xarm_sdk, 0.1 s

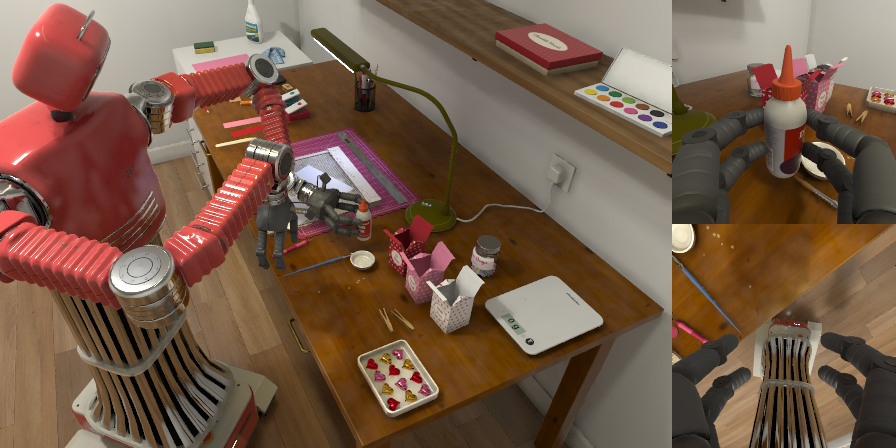R 449 72 938, 0 0 -100, 16 -99 0, 77, tips 18 -50 147, 18 42 145, -18 42 145, -18 -42 145. L 546 340 843, 97 -19 -16, -19 -98 0, 33, tips 18 25 146, 18 -24 146, -18 -24 146, -18 25 147. Camera 874 -664 1712, -28 71 -64, 94 35 -2
right.set_servo_cartesian([448.9, 71.7, 937.9, 179.9, 0.2, 9.3])
right.set_gripper_position(517)
right.move_thumb(18.4, -50.4, 146.5)
right.move_index(18.4, 42.3, 144.6)
right.move_middle(-18.4, 42.3, 144.6)
right.move_ring(-18.4, -42.3, 144.6)
left.set_servo_cartesian([546.3, 339.8, 843.2, -179.3, -81.1, -11.6])
left.set_gripper_position(222)
left.move_thumb(18.4, 25.2, 146.4)
left.move_index(18.4, -23.8, 146.2)
left.move_middle(-18.4, -23.7, 146.2)
left.move_ring(-18.4, 24.8, 146.5)

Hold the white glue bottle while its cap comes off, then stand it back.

right.set_servo_cartesian([448.5, 71.7, 938.1, 179.9, 0.1, 9.4])
right.set_gripper_position(402)
right.move_thumb(18.4, -41.4, 143.5)
right.move_index(18.4, 32.3, 131.6)
right.move_middle(-18.4, 32.3, 131.6)
right.move_ring(-18.4, -32.3, 131.6)
left.set_servo_cartesian([522.9, 287.0, 842.7, -178.3, -80.6, -20.2])
left.set_gripper_position(119)
left.move_thumb(18.4, 16.1, 143.4)
left.move_index(18.4, -10.8, 142.1)
left.move_middle(-18.4, -10.7, 142.2)
left.move_ring(-18.4, 9.6, 142.4)
